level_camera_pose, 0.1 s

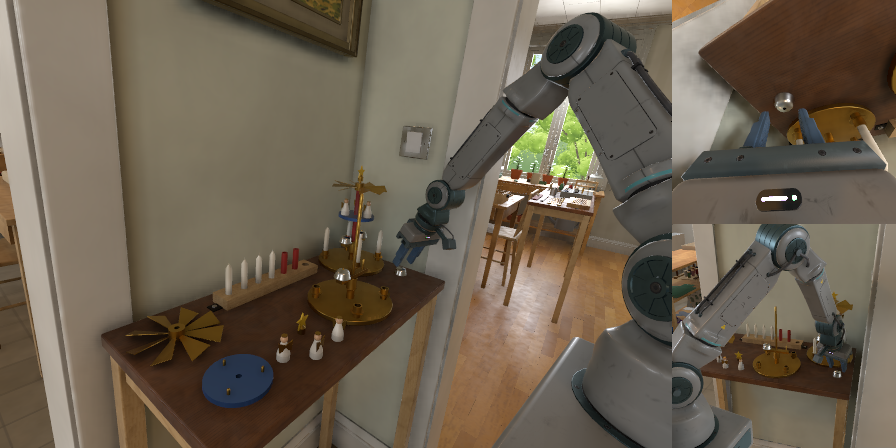R 219 326 853, -23 91 36, -85 0 -53, 42. Base. Camera 369, 3 27 96, 100 -9 0
R555582463477591536415500447042 B500500500

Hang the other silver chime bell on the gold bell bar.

R555582463477590536415500447042
